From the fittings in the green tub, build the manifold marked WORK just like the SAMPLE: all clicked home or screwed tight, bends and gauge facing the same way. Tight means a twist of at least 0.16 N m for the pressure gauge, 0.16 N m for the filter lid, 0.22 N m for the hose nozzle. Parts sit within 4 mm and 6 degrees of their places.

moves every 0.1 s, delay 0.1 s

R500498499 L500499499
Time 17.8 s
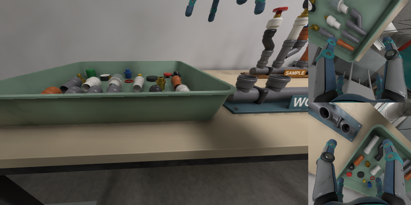C529 R543481328500600500401500513126t500427623i572500623m500572623r428500623e600433282 L450473300501600500599499486126t500573623i573500623m500427623r427500623e386453294 E508529

R500497499 L500497499
R500493499e500496500 L500493499e500496499
R500488499e500491499 L500488498e500490498
R499483498e499486498 L500484498e499485497
R499479498e498483498 L500480499e500482497
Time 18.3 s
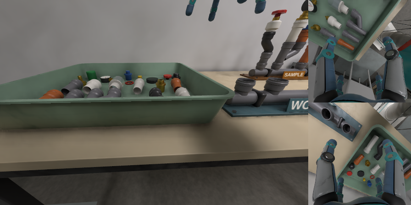C529 R543481328500600500401500513126t500427623i572500623m500572623r428500623e599433282 L450472300501600500599499486126t500573623i573500623m500427623r427500623e386453293 E508529

R500475499501500500500e498480497 L500475499501500500500e501479498
R500475499e498480497 L500475499e501479498
R500478499e498482498 L500478499e500481498
R500480499e498482499 L500479499e500481498
R500479499e498481498 L500479499e500480498
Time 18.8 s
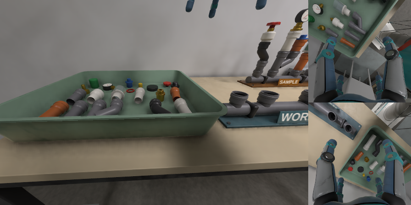C529 R543479328500600501401500514126t500427623i572500623m500572623r428500623e599434281 L450471300501600501599499487126t500573623i573500623m500427623r427500623e386453293 E508529

R500479499e498481498 L500480499e500481498
R500480499e498482499 L499480499e500482498
R500480500e498482499 L500480499e500482498
R500480499e498482499 L500480499e500482498
R500482499e499483499 L500482499e500483498
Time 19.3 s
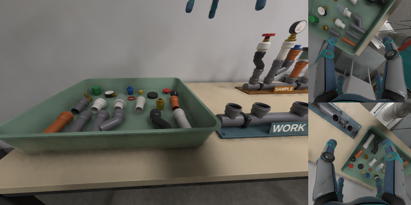C529 R543479328500600501401500513126t500427623i572500623m500572623r428500623e598434280 L450471300501600501599499486126t500573623i573500623m500427623r427500623e386454292 E508529

R500481499e499483499 L500481499e500483499
R500480499e499482499 L500480499e500482499
R500479499e499481499 L500480499e500481498
R500480499e499481499 L500480499e500481498
R500480499e499482500 L500480499e500481499
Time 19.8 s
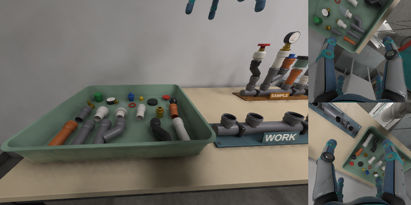C529 R543480328500600501401500514126t500427623i572500623m500572623r428500623e597434280 L450472301501600501599499487126t500573623i573500623m500427623r427500623e386453291 E508529

R500477499e498480500 L500477499e500479499
R500478499e498480499 L500478499e500479499
R499481499e498482500 L500480499e500482499
R499481499e499482500 L499480499e500482499
R500478499e499480500 L500479500e500480499
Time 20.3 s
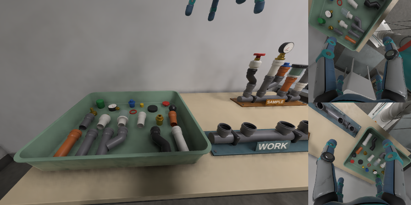C529 R543481328500600501401500513126t500427623i572500623m500572623r428500623e597435279 L450472301501600501599499486126t500573623i573500623m500427623r427500623e386454290 E508529

R500477499e499480500 L500478499e500479499
R500478499e499480500 L500478499e500480499
R500478499499500500500e499480500 L500478499499500500500e500480500
R500479499e499480500 L500479499e500480499
R500482500e500482500 L500482499e499481499
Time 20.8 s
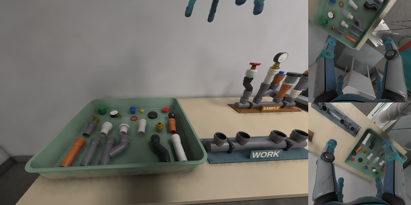C529 R543481328500600500401500513126t500427623i572500623m500572623r428500623e596437279 L450473301501600500599499486126t500573623i573500623m500427623r427500623e387455290 E508529

R500487499e501486500 L500486499e498485499
R500491499e501492500 L500491499
hold
hold
hold
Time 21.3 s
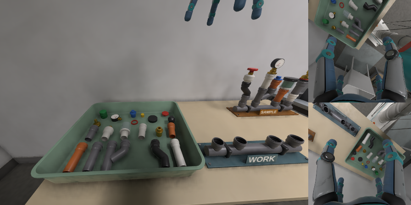C529 R543483329500600500401500513126t500427623i572500623m500572623r428500623e596436280 L450475301501600500599499487126t500573623i573500623m500427623r427500623e386455290 E508529

hold
hold
B500500496
B500500491
B500500483
B500500476
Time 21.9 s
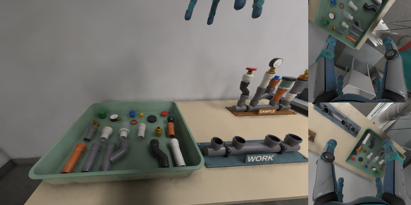C529 R543483329500600500401500513126t500427623i572500623m500572623r428500623e596436280 L450474301501600500599499487126t500573623i573500623m500427623r427500623e386454289 E508529

B500499471
R501499499 B500498467
B500497462
B500495457
L501498500 B500494452
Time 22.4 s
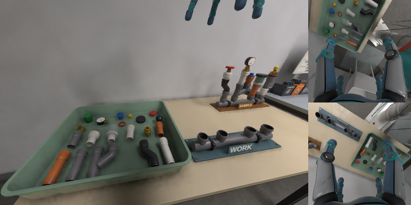C529 R544483329500600500401500513126t500427623i572500623m500572623r428500623e596436280 L450474301501600500599499486126t500573623i573500623m500427623r427500623e386455290 E508529

R500498499 B500492447
B500491443
R501498499 B500489438
B501487434
B503484429
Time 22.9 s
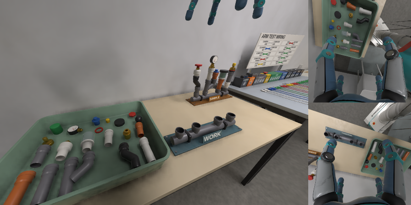C529 R544483328500600500401500513126t500427623i572500623m500572623r428500623e595436282 L450474301501600500599499487126t500573623i573500623m500427623r427500623e385455287 E508529

B503482427
L502499501 B503480430
B503478428
B503475427
R501499500 B502472426
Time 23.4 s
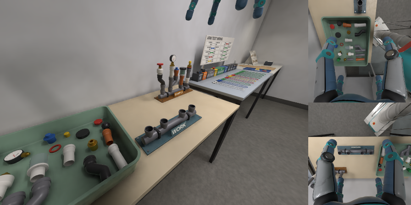C529 R544483328500600500401500513126t500427623i572500623m500572623r428500623e595436282 L450474301501600500599499486126t500573623i573500623m500427623r427500623e385455287 E508529

B502470424
B502467424
B502464428
B502461434
R500498499 B502458436
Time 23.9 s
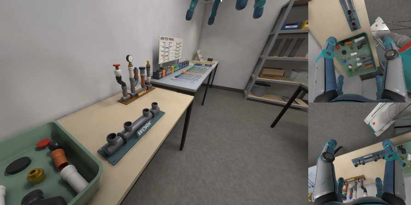C529 R544483328500600500401500513126t500427623i572500623m500572623r428500623e595436282 L450474301501600500599499486126t500573623i573500623m500427623r427500623e384455286 E508529

B501455438
B500452439
B500449441
B500446443
R500498500 B500443445
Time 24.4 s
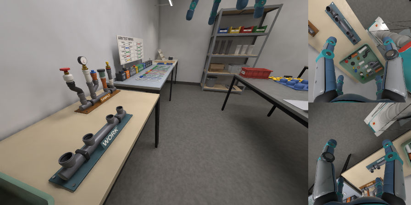C529 R544483328500600500401500513126t500427623i572500623m500572623r428500623e595436282 L450474301501600500599499486126t500573623i573500623m500427623r427500623e385455286 E508529

L501498499 B499440447
B499438450
B499435455
B499432459
B500430462
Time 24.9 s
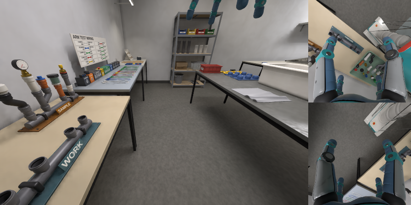C529 R544483328500600500401500513126t500427623i572500623m500572623r428500623e597436279 L451474301501600499599499486126t500573623i573500623m500427623r427500623e387454290 E508529

B500429456
B502428441
B504427428
L507500504 B507427450
B508429480
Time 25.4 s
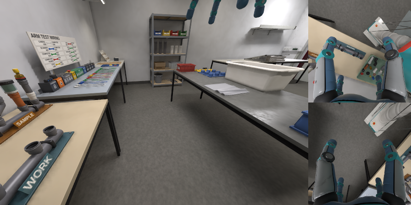C529 R545483329500600500401500514126t500427623i572500623m500572623r428500623e595436279 L451474301500600499599500486126t500573623i573500623m500427623r427500623e385454290 E508529

R491496496 B508427495
L494497493 B507426502
R503499499 B506425505
B504424507
hold
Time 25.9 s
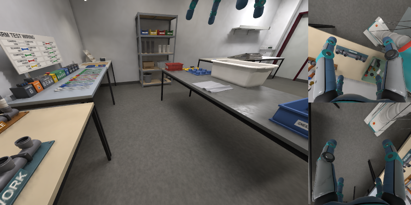C529 R544483329500600500401500514126t500427623i572500623m500572623r428500623e596436278 L450474301501600500599499486126t500573623i573500623m500427623r427500623e386454290 E508529

B507426493
B518427475
B535429501
B548433523
R489498502 B556434524
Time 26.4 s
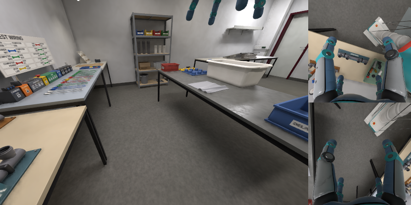C529 R544483329500600500401500514126t500427623i572500623m500572623r428500623e595436277 L451474301500600500599500486126t500573623i573500623m500427623r427500623e385454287 E508529

B561435523
B562436523
B560437523
B554438523
B545439523
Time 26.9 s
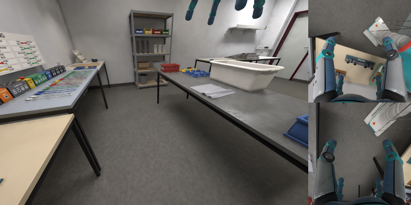C530 R544483329500600500401500513126t500427623i572500623m500572623r428500623e597436278 L450475301501600499599499486126t500573623i573500623m500427623r427500623e387454289 E508529

B532439524
B517439524
L498498496 B508439528
B504439529
B502442520
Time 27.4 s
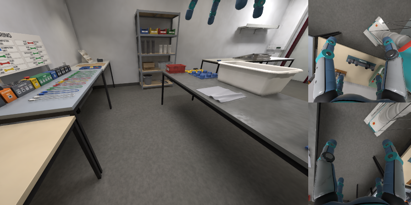C529 R544483328500600500401500513126t500427623i572500623m500572623r428500623e598436278 L450474301501600500599499487126t500573623i573500623m500427623r427500623e388454292 E508529

B502443514
B502444523
B503444545
R494497496 B501446546
B501449541
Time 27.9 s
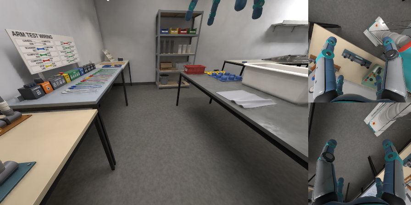C529 R544483329500600500401500513126t500427623i572500623m500572623r428500623e598436278 L450474301501600500599499487126t500573623i573500623m500427623r427500623e388454292 E508529

R502499500 B502451546
L502499501 B502453556
R498499501 L498499500 B503454569
B502457563
B502460562
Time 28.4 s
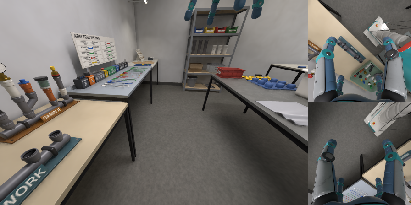C529 R543483329501600500401501513126t500427623i572500623m500572623r428500623e598436278 L450474301501600500599499487126t500573623i573500623m500427623r427500623e388454293 E508529

B503462567
R500499501 B503464577
L498499501 B502465586
R497498498 B500468582
B498472570
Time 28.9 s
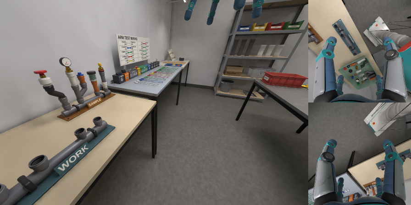C529 R543483329500600500401500513126t500427623i572500623m500572623r428500623e596436280 L450474301501600500599499487126t500573623i573500623m500427623r427500623e386454290 E508529

L501499500 B497475564
B497477559
B497479555
R500498499 B496481546
B496484537
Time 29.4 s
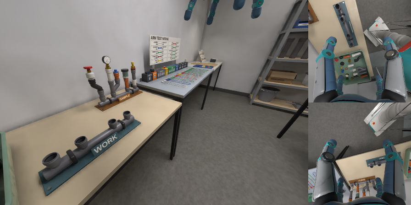C529 R543483329500600500401500513126t500427623i572500623m500572623r428500623e596436280 L450474301501600500599499486126t500573623i573500623m500427623r427500623e386455290 E508529

B497486526
R501499500 B498487520
B498488513
L500498498
hold
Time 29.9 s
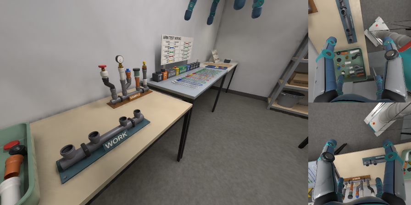C529 R543483329500600500401500513126t500427623i572500623m500572623r428500623e596436279 L450474301501600500599499486126t500573623i573500623m500427623r427500623e386454289 E508529

R501498499
R501499500
hold
L500498499
hold
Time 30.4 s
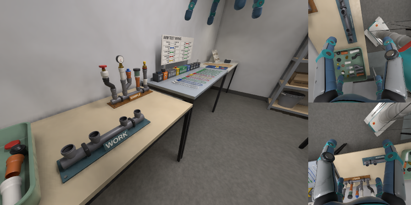C529 R543483329500600500401500513126t500427623i572500623m500572623r428500623e596436279 L450474301501600500599499487126t500573623i573500623m500427623r427500623e386454290 E508529

hold
hold
B500500500 E509501
E532504
E565508
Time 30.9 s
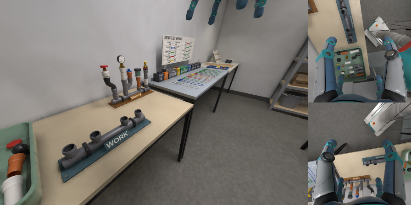C530 R547483327500600500402500517126t500427623i572500623m500572623r428500623e598436276 L453474303501600500598499483126t500573623i573500623m500427623r427500623e389454294 E510529

E595511
E610513
E604512
E578509
hold
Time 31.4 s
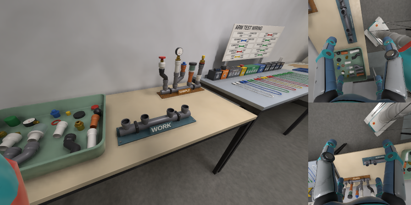C533 R587482298500600500420500560126t500427623i572500623m500572623r428500623e609435229 L492473319501600499580499440126t500573623i573500623m500427623r427500623e431453341 E537533

hold
hold
hold
hold
hold
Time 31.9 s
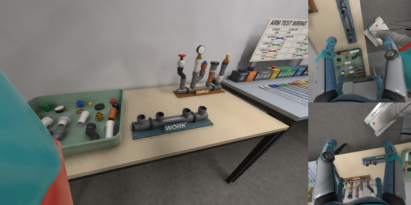C533 R593481289500600500427500568126t500427623i572500623m500572623r428500623e608435218 L501473320501600499573499432126t500573623i573500623m500427623r427500623e443453348 E543533

hold
hold
L499499498499499500500
L500500495496498499500
L500501491494497499500
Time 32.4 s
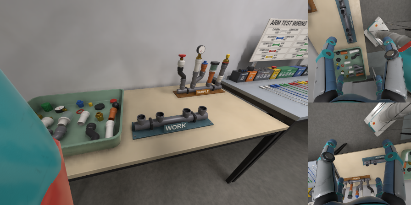C533 R593481289500600500427500568126t500427623i572500623m500572623r428500623e608435218 L501473320501600498574498432126t500573623i573500623m500427623r427500623e443453348 E543533

L500502488491496499500
L500502485488494499500
L500501482485492499500
L500500479482490500500
L500498476479488501500
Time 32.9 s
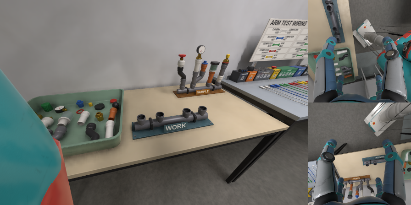C533 R593481289500600500427500568126t500427623i572500623m500572623r428500623e608435218 L502475312504597476580483443126t500573623i573500623m500427623r427500623e441456348 E543533

L500494473476486502500
L500490472473484503500
L501485472470483505500
L502479473467481508500e488514499
L504473476464479511500e486518499
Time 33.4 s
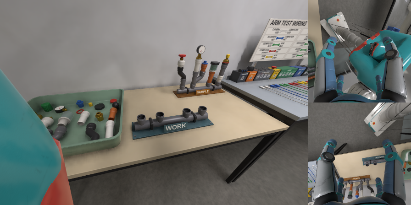C533 R593481289500600500427500568126t500427623i572500623m500572623r428500623e608435218 L503470297511575435593470481126t500573623i573500623m500427623r427500623e435461348 E543533

L505467481461478514500
L507461488459478517500
L510457497456479520500e483514496
L512455507454479523500e482516495
L514455519451480526500e482516494
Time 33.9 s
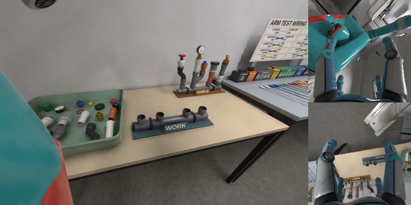C533 R593481289500600500427500568126t500427623i572500623m500572623r428500623e608435218 L508446291533510406593515534126t500573623i573500623m500427623r427500623e425470346 E543533

L516457532448482529500
L518464544445484531500
L518472556442486531500e480512491
L517485565439488531500e480513490
L516499572437490531500e478509489
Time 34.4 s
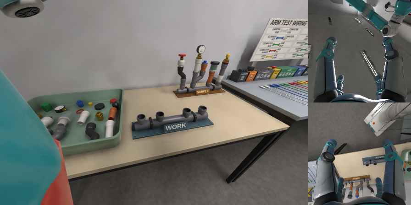C533 R593481289500600500427500568126t500427623i572500623m500572623r428500623e608435218 L517429314565458436559581506126t500573623i573500623m500427623r427500623e416475343 E543533

L513514574435492531500e480506489
L508527571431495529500e481506489
L503534559430498526500e481505489
L499534543434500521500e486503491
L498533530441499517500e489506493
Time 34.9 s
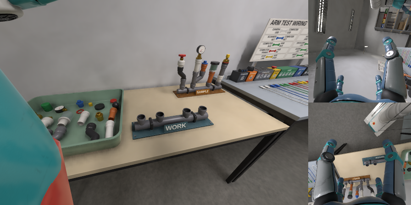C533 R593481289500600500427500568126t500427623i572500623m500572623r428500623e608435218 L523443354594467504517538409126t500573623i573500623m500427623r427500623e404478336 E543533

L497537525450495517500e494507495
L494544526462490520500e495507496
L489552527473486523500e495507496
L483556525479486525500e495506496
L477556520482486525500e496505496
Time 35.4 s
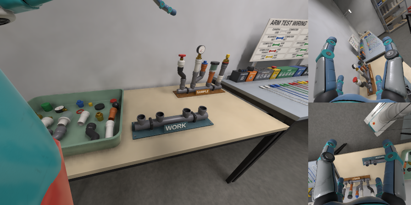C533 R593481289500600500427500568126t500427623i572500623m500572623r428500623e608435218 L519468367595510530531483406126t500573623i573500623m500427623r427500623e401480334 E543533

L473555515483487525500e495505496
L469552509483489525500e495504496
L465549504483490525500e495504496
L463544500484490524500e497503497
L462539496485491523500e497503497
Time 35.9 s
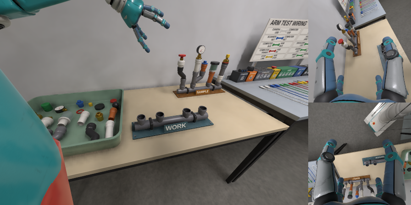C533 R593481289500600500427500568126t500427623i572500623m500572623r428500623e608435218 L503498373571560536559476423126t500573623i573500623m500427623r427500623e398483331 E543533

L462535493486492522500e497503497
L462530490486493521500e496502497
L462525488486494519500e497502497
L464520487488495518500e497502497
L466517486489496517500e499503498
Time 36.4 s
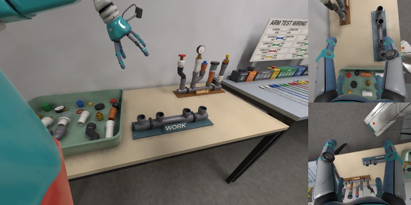C533 R593481289500600500427500568126t500427623i572500623m500572623r428500623e608435218 L482517368538589523576484437126t500573623i573500623m500427623r427500623e396485329 E543533

L469513487490496516500e497501498
L471509487490496514500e498501498
L474506488492497512500e498501498
L477505489493498511500e500502499
L481503491494498510500e498500499
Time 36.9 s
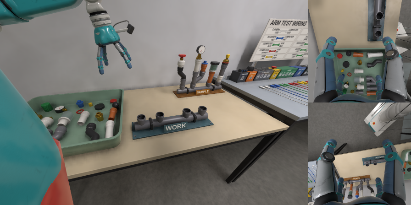C533 R593481289500600500427500568126t500427623i572500623m500572623r428500623e608435218 L465523361512599508583494444126t500573623i573500623m500427623r427500623e395486328 E543533

L484501493495498508500e499501499
L487500494496499506500e499501499
L491499495497500504500e499501499
L495499497498500502500
L498499498
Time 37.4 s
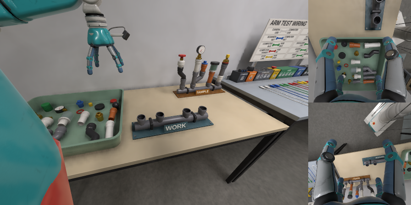C533 R593482289500600500427500568126t500427623i572500623m500572623r428500623e608435218 L458525358500600500584500446126t500573623i573500623m500427623r427500623e394487327 E543533

hold
hold
hold
hold
L500497500
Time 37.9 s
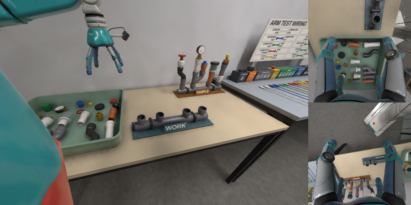C533 R593482289500600500427500568126t500427623i572500623m500572623r428500623e608435218 L458525358500600500584500446126t500573623i573500623m500427623r427500623e394487327 E543533

L499496499
L499497499
hold
hold
L490507499t500493500i493500500m500507500r507500500e488491492
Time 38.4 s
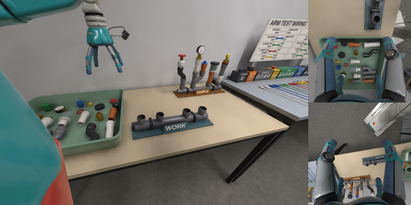C533 R593482289500600500427500568126t500427623i572500623m500572623r428500623e608435218 L458525358500600500584500446126t500573623i573500623m500427623r427500623e394486327 E543533

L480515499501501499500t500488500i488500500m500512500r512500500e480489484
L471521498502502498500t500489500i489500500m500511500r511500500e475501475
L466524498502502497500t500491500i489500500m500511500r511500500
L463527498502502498500t500494500i489500500m500511500r511500500
L463529498502502499500t500495500i489500500m500511500r511500500
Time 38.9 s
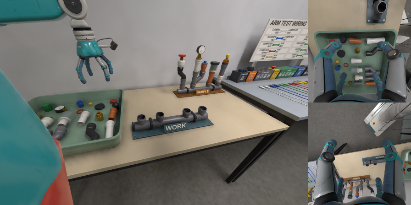C533 R593481289500600500427500568126t500427623i572500623m500572623r428500623e608435218 L443537357504600503583498444100t500557624i556500624m500444624r444500624e382488314 E543533

L464530498t500495500i489500500m500511500r511500500
L465532499502501500500t500494500i489500500m500511500r511500500
L466533500t500493500i496500500m500504500r504500500
L468534500502501501500t500492500i495500500m500505500r504500500
L470536500502501502500t500491500
